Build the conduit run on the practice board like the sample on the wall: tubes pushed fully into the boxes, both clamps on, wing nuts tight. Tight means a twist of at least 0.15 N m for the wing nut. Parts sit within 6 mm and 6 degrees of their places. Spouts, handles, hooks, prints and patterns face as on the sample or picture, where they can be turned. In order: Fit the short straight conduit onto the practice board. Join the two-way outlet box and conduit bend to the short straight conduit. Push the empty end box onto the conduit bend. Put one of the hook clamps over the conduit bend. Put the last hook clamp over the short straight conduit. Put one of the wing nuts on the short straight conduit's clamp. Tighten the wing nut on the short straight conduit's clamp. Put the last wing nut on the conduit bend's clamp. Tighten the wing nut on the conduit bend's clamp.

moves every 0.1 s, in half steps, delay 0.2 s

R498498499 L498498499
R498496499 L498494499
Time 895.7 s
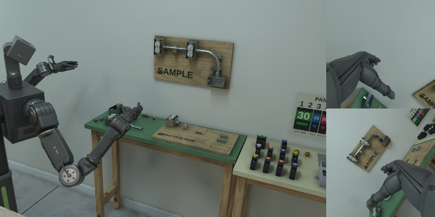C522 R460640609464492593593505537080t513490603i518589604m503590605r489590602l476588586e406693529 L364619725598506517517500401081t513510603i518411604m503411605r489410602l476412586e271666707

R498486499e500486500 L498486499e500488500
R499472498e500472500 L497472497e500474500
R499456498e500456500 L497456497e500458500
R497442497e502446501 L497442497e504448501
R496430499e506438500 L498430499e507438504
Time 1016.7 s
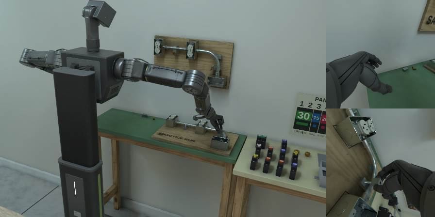C522 R585691648543588478545500589014t513525605i520551606m506552605r491536547l482535543e536602585 L404665738568570478457514411064t513499604i518422605m503423605r489422602l477421590e305604697

R498504499
hold
hold
R496508499
R496518499
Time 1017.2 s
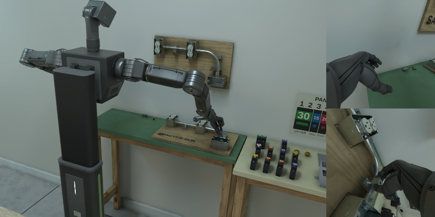C522 R585693648542588478545500589014t513525605i520551606m506552605r491536547l482535543e537602586 L404665738568570478456514411064t513499604i518422605m503423605r489422602l477421590e305604697

R496526499
R496526499
R496524499
R498518499
R498512499
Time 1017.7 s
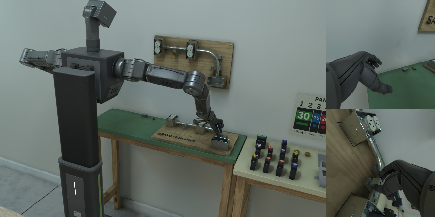C522 R585697648542588478545500589014t512525605i520551606m506552605r491536547l482535543e537604588 L404665738568570478456514411064t513499604i518422605m503423605r489422602l477421590e305604697

hold
hold
hold
Rt500498500i500503500m500503500
Rt500492500
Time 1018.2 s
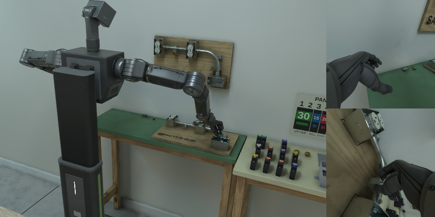C522 R585700648543588479545500589014t512525605i520551606m506552605r491536547l482535543e537605589 L403665738568570478457514411064t513499604i518422605m503423605r489422602l477421590e305604697

Rt500492500m501503499
Rt500491500i500503500m501503500
Rt500497500i499503500m500504500
Rt500501500i499503500m499505501
Rt500503500i499503500
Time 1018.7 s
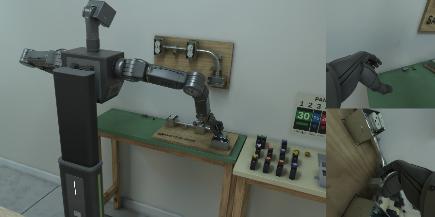C522 R585700648542588478545500589026t512516605i520554606m507556604r491536547l482535543e537605590 L404665738568570478457514411064t513499604i518422605m503423605r489422602l477421590e305604697

Ri499503500m498502501
Ri499503500m498501500
Rt500501500i499503500
hold
Ri500501499
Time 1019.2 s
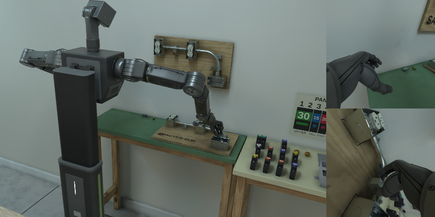C522 R585700648542588478545500589029t512518605i518559606m504560605r491536547l482535543e537605590 L404665738568570478457514411064t513499604i518422605m503423605r489422602l477421590e305604697

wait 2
R496480499t501500500i502500500m502500500r500497508l501498507
R491460503
R468438522504498501500
R443430544506498502500r500500502l500500502
R416438565508496502500r500500501l500500501
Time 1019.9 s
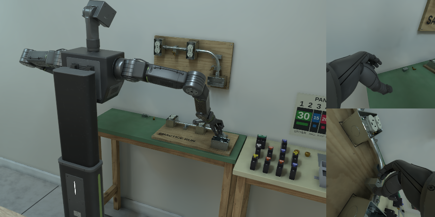C522 R585696648543588478545500589029t513519605i520560605m505560605r491533554l482533549e537604588 L404665738568570478456514411064t513499604i518422605m503423605r489422602l477421590e305604697

R399456578510496503500
R388474588511496505500
R386488589511496505500
R385494591511496505500
R386498589511496505500
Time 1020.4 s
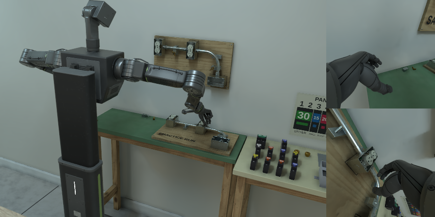C522 R567687662541590485543495590029t513519605i520560605m506560605r491533555l482533550e537602587 L403665738568570478457514411064t513499604i518422605m503423605r489422602l477421590e305604697

R386498589513496506500e512530577
R384498588513496506500e510530584
R383498590513494506500
R383498590511494505500
R386498589511494505500
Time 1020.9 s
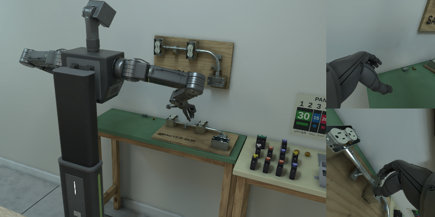C522 R544686681538592493541490590029t513519605i520560605m506560605r491533555l482533550e539608600 L404665738568570478457514411064t513499604i518422605m503423605r489422602l477421590e305604697

R386498589511496505500
R386498589511494505500e480540607
R384500588511494505500e473538611
R386498589511494505500e465536611
R386498589513494506500e457538608
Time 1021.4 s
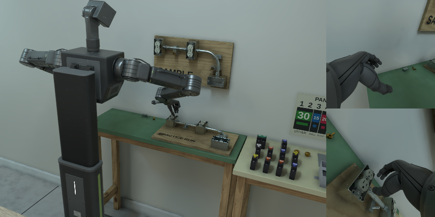C522 R521686700535594501538484591029t513519605i520560605m506560605r491533555l482533550e538616620 L403665738568570478457514411064t513499604i518422605m503423605r489422602l477421590e304604697

R386498589513494506500e450538604
R386498589512494508500e442538602
R386500589510494507500e435536599
R386502587510494507500e428534595
R386508587511494505500e419534590
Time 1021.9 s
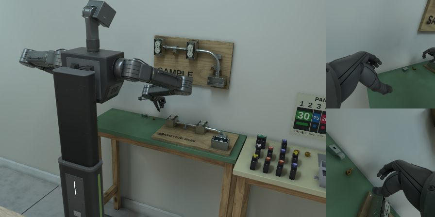C522 R498686719531595510536479591029t513519605i520560605m506560605r491533555l482533550e530624642 L403665738568570478457514411064t513499604i518422605m503423605r489422602l477421590e304604697

R389518584511494505500e413536582
R400538576511494505500e410540569
R418558563509496505500e416544552
R446564540e434540530
R473558519506498502500e456532514
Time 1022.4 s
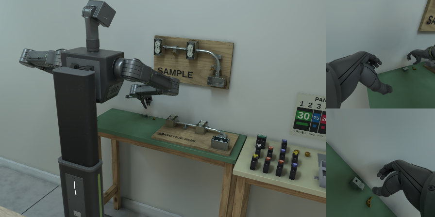C522 R475690737527595517533474591029t513519605i520560605m506560605r491533555l482533550e514631660 L403665738568570478457514411064t513499604i518422605m503423605r489422602l477421590e304604697

R490538505
R501520498502498501500
hold
hold
hold
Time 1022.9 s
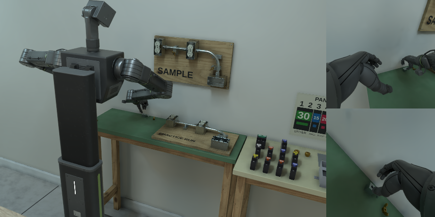C522 R470700741526595520532472590029t513519605i520560605m506560605r491533555l482533550e505637664 L403665738568570478457514411064t513499604i518422605m503423605r489422602l477421590e304604697

R501498498
hold
hold
R503498497
hold
R503498497
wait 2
R502514494
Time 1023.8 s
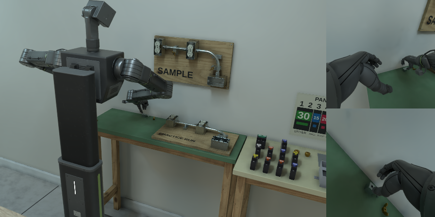C522 R470700741526595520532473591029t513519605i520560605m506560605r491533555l482533550e505637663 L403665738568570478457514411064t513499604i518422605m503423605r489422602l477421590e304604697

R502532492
R500544492
R502544494
R499530496
R501516498
hold
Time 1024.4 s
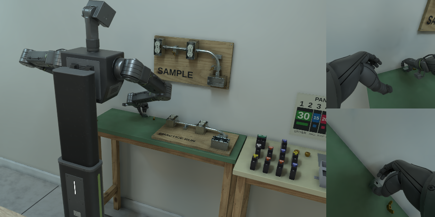C522 R471705740526595519532473591029t513519605i520560605m506560605r491533555l482533550e503639662 L403665738568570478457514411064t513499604i518422605m503423605r489422602l477421590e304604697

hold
hold
R501498496t500503500i500497500m500497500
Rt500505500i500495500m500495500
Rt500505500i500495500
Rt500505500i500495500m500495500
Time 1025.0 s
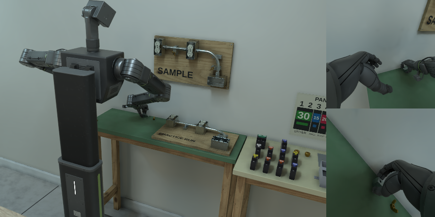C522 R471708740526595520532473591026t513520605i520559605m506559605r491533555l482533550e502640662 L403665738568570478457514411064t513499604i518422605m503423605r489422602l477421590e304604697

Rt500504500i500495500m500495500
Rt500505500i500495500m500495500
Rt500503499i500499499m500499499
Rt500509497i499497498m499497498r500501499l500500499
Rt501514495i499495498m499494497r500500497l500500498
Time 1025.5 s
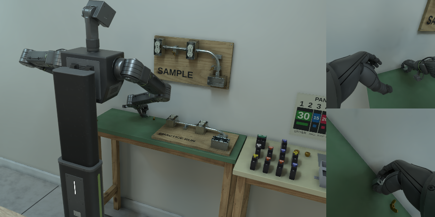C522 R471707740526595520532473591017t513524605i520553606m506554606r491533555l482533550e502640662 L403665738568570478457514411064t513499604i518422605m503423605r489422602l477421590e304604697

Rt501516495i499493498m499493497l501500498
Rt501514495r500500498l501500498
Rt501514496r500500498l501501498
Ri499493498r500500498
Rr500500498l500500498
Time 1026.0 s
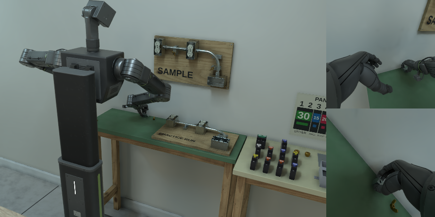C522 R471708740526595520532473591015t513526604i520553605m505553605r491534552l483533547e502640662 L403665738568570478457514411064t513499604i518422605m503423605r489422602l477421590e304604697

hold
Rr500500498l500500498
hold
R501488498
R501470498r500501498l500501499
R506440493500498500500e531468501
R517410484500492500500e554450493
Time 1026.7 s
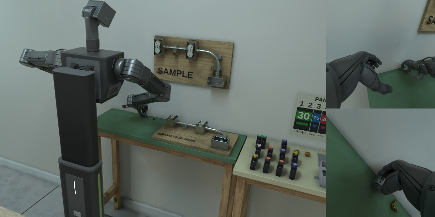C522 R471707740526595520532473591015t513526604i520553605m505553605r492534549l482534544e502640662 L403665738568570478457514411064t513499604i518422605m503423605r489422602l477421590e304604697

R536396471500480500500e583436475
R554400453499468502500r500501499l500501499e603428447
R570420442498458501500e610428424
R578442434498454501500e607428407
R583464431498450499500
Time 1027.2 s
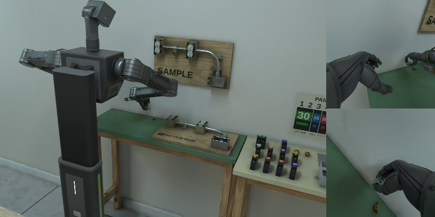C522 R475692737524595522524473593015t513526604i520553605m505553605r492535548l482535544e514631659 L403665738568570478456514411064t513499604i518422605m503423605r489422602l477421590e304604697

R584478429498450499500
R584488429498450501500
R583494427496450501500
R583498427496448501500
R584498429498448499500
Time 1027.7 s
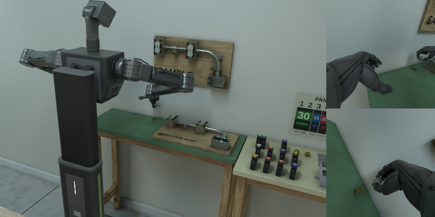C522 R490684725516595527492474596015t513526604i520553605m505553605r492535547l482535543e533618639 L403665738568570478456514411064t513499604i518422605m503423605r489422602l477421590e304604697

R584498429498448501500
R583498431498450501500
R583498431498450501500
R585498432498450499500
R587498432498450499500e503438490
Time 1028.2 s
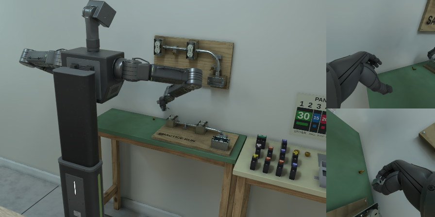C522 R506684711505596528459476588015t513526604i520553605m505553605r492535547l482535543e540606621 L403665738568570478456514411064t513499604i518422605m503423605r489422602l477421590e304604697

R588498430499450498500e502466486
R586502428496450499500e504490480
R585506425494450498500e501508482
R584512427495450496500e499522489
R584518429495450496500e497532495
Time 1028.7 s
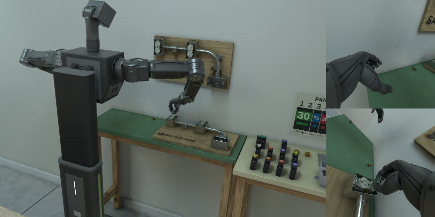C522 R523683698496596529431476569015t513526604i520553605m505553605r492535547l482535543e541595617 L403665738568570478456514411064t513499604i518422605m503423605r489422602l477421590e304604697

R572524440497456497500e497540503
R553532455497468497500e497542511
R531530472496480499500e496536513
R513520483e497522510
Re498510506
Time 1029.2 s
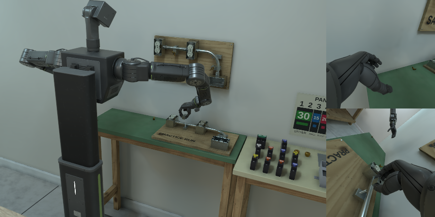C522 R538687685489596525413479544015t513526604i520553605m505553605r492535547l482535543e541602616 L404665738568570478456514411064t513499604i518422605m503423605r489422602l477421590e304604697

hold
hold
hold
hold
hold
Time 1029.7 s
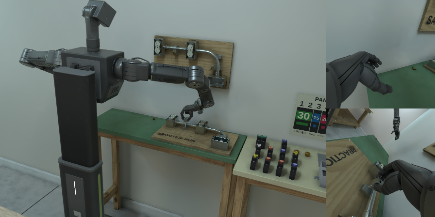C522 R540690683488597523411479541015t513526604i520553605m505553605r492535547l482535543e541604617 L404665738568570478456514411064t513499604i518422605m503423605r489422602l477421590e304604697

R498500499
hold
Rt500514495m500494498r500501500
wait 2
R496504499503502497500
R496510499504502493500
R497516497
R499514498503502497500e499516496
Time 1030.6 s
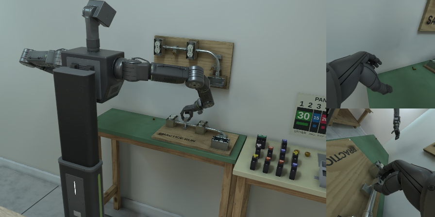C522 R540690684488597523411479541015t512526604i520553605m505554605r492536547l482535543e541604617 L404665738568570478456514411064t513499604i518422605m503423605r489422602l477421590e305604697

R499510498
hold
hold
hold
hold
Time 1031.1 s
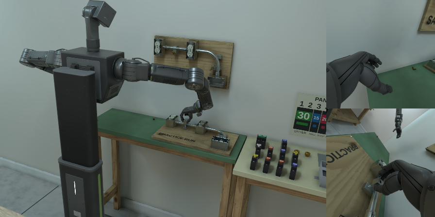C522 R539693683491596525411481541015t512526604i520553605m505554605r492536547l482535543e540606616 L404665738568570478457514411064t513499604i518422605m503423605r489422602l477421590e304604697

R497510497502502501500
R497520497502504499500
R497526497
R499526498502502499500
R499522498
R498520499
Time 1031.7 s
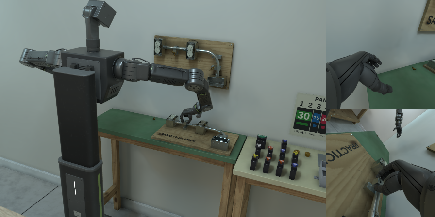C522 R539696683492596526412481543015t512526604i520553605m505554605r492536547l482535543e540608616 L403665738568570478457514411064t513499604i518422605m503423605r489422602l477421590e304604697

hold
R498506499
Rt502514496i498493498
hold
hold
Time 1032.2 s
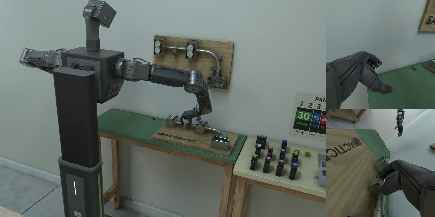C522 R539699684492596527412480543015t512526604i520553605m505554605r492536547l482535543e540610618 L404665738568570478456514411064t513499604i518422605m503423605r489422602l477421590e304604697

Rt499493500i501503500m500503500
hold
Rt499493500m501503500
Rt499493500i500503500m500503500
Rt500498500i499504500m499504500
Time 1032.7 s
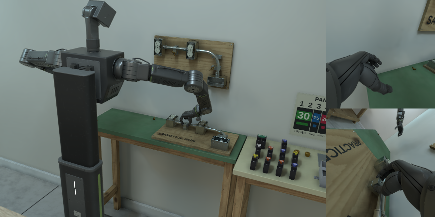C522 R539699683492596527412480543020t512522604i520554605m505555605r492536547l482535543e540610618 L403665738568570478457514411064t513499604i518422605m503423605r489422602l477421590e304604697

Ri499505500
Rt500502500i498503500m498502500
hold
hold
R496480499t502502500i502501500m502500500r500498508l501497507
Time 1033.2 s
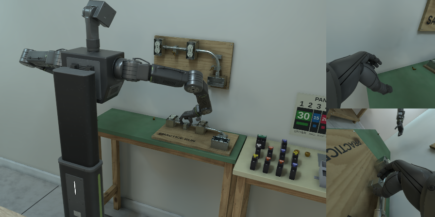C522 R539699683492596527412480543029t511518604i518560605m504560605r492536547l482535543e540610618 L403665738568570478456514411064t513499604i518422605m503423605r489422602l477421590e304604697

R489462501500502500500t502507499i502498500m502498500
R459446511498512499500t502502500i502501500m502500500
R428440524496522499500t501506499i500498500m500498499r500500502
R395448535494532500500t500497500i500500501m500501500r500500501e505466464
R375460542492538500500t500499500e502478480
